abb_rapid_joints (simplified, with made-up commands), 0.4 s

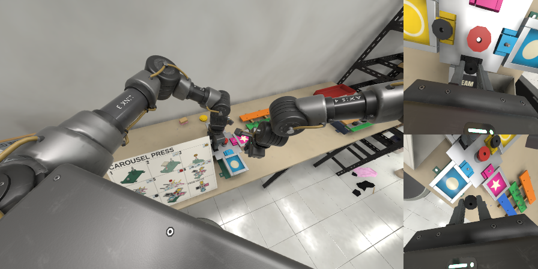R joints 103 10 -120 113 -55 -17 -93, 504 -57 204, 31 14 -94, 92 19 33, 27. L joints 90 7 -121 82 -60 4 -66, 542 102 103, 0 0 -100, -78 -62 0, 28. Torso joints 886. Base. Head 20 52. Camera 121 26 725, 58 21 -78, 34 -94 0
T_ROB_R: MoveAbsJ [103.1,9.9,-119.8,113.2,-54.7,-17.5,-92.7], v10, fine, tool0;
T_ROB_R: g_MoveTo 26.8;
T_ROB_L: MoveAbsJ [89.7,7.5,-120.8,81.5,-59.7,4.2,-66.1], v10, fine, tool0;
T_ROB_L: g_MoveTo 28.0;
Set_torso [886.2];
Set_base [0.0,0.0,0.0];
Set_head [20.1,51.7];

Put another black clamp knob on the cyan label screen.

T_ROB_R: MoveAbsJ [103.2,10.0,-119.8,113.3,-54.6,-17.6,-92.8], v10, fine, tool0;
T_ROB_R: g_MoveTo 0.0;
T_ROB_L: MoveAbsJ [92.1,6.1,-125.7,82.6,-55.0,6.3,-91.5], v50, fine, tool0;
T_ROB_L: g_MoveTo 0.0;
Set_base [-0.2,0.0,0.0];
Set_head [19.9,51.7];
